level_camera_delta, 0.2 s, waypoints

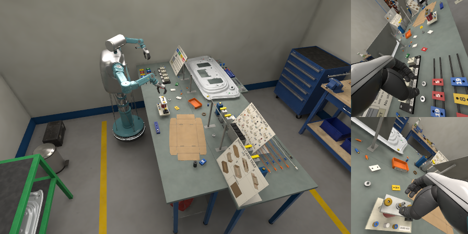R -145 1249 1697, -1 100 0, 99 1 -12, 37, tips 15 21 124, 24 73 125, 7 73 125. L -377 1223 2425, 1 100 -1, -80 1 60, 28, tips 15 -25 125, 24 -68 126, 6 -68 125. Base. Camera 1466, 0 69 73, 100 0 0

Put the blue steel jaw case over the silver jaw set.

R487493517501468500503t500499500i500501500m500501500 L500500500500500500499t500500500i500500500m500500500 B500500500
